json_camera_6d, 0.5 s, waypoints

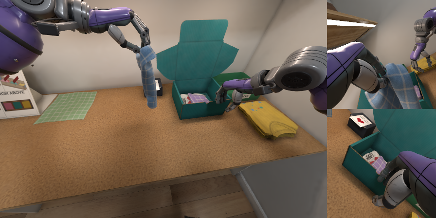R 240 -17 435, -1 69 73, -34 -68 64, 32, tips 15 23 124, 21 71 125, 4 70 125, -13 71 122. L -61 -178 328, 55 44 71, -78 58 24, 0, tips 16 -42 123, 21 -56 125, 4 -57 125, -12 -51 122. Base. Head 0 46. Camera 463, 0 -70 -72
{"right": {"position": [0.240, -0.017, 0.435], "rotation": [-0.939, 0.246, -0.241, -0.344, -0.683, 0.644], "gripper": 0.032, "thumb": [0.015, 0.023, 0.124], "index": [0.021, 0.071, 0.125], "middle": [0.004, 0.070, 0.125], "ring": [-0.013, 0.071, 0.122]}, "left": {"position": [-0.061, -0.178, 0.328], "rotation": [0.302, 0.687, -0.661, -0.780, 0.577, 0.243], "gripper": 0.000, "thumb": [0.016, -0.042, 0.123], "index": [0.021, -0.056, 0.125], "middle": [0.004, -0.057, 0.125], "ring": [-0.012, -0.051, 0.122]}, "base": [0.000, 0.000, 0.000], "head": [0.000, 0.802]}

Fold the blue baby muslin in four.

{"right": {"position": [0.240, -0.017, 0.434], "rotation": [-0.943, 0.237, -0.232, -0.332, -0.686, 0.648], "gripper": 0.032, "thumb": [0.015, 0.023, 0.124], "index": [0.021, 0.071, 0.125], "middle": [0.004, 0.069, 0.125], "ring": [-0.013, 0.071, 0.122]}, "left": {"position": [-0.062, -0.178, 0.327], "rotation": [0.302, 0.687, -0.660, -0.780, 0.577, 0.243], "gripper": 0.000, "thumb": [0.016, -0.051, 0.119], "index": [0.021, -0.049, 0.122], "middle": [0.004, -0.053, 0.124], "ring": [-0.012, -0.051, 0.122]}, "base": [-0.057, 0.073, 0.093], "head": [0.000, 0.804]}
